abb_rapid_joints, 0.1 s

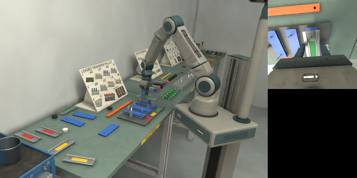R joints 56 35 -16 116 18 31 -34, 223 -424 90, 0 0 -100, -77 -64 0, 52. Torso joints 603. Base. Camera 944 1000 691, -38 -86 -33, -92 39 7
MoveAbsJ [55.9,35.2,-16.0,115.6,17.6,31.2,-34.1], vmax, fine, tool0;
g_MoveTo 51.7;
Set_torso [603.1];
Set_base [0.0,0.0,0.0];

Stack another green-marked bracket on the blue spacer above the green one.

MoveAbsJ [56.1,35.9,-15.8,115.6,17.9,30.4,-34.2], vmax, fine, tool0;
g_MoveTo 41.4;
Set_base [0.1,0.0,0.0];
